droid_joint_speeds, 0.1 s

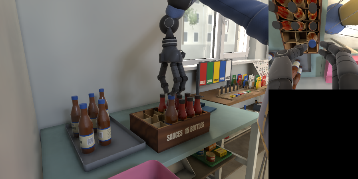R joints 132 27 -111 137 -60 26 50, 484 -47 238, -4 2 -100, -86 51 4, 37, tips 0 -31 177, 15 29 178, -15 29 178. Torso joints 573. Base. Camera 261 600 387, 52 -83 -21, -85 -52 -4

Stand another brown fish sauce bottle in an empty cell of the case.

[0.05, -0.10, 0.00, -0.31, -0.04, 0.16, 0.05, 0.76, 0.000, 0.000, 0.000, 0.000, 0.000, 0.000, 0.000, 0.000, 0.000, 0.010, 0.000, 0.000, 0.00]
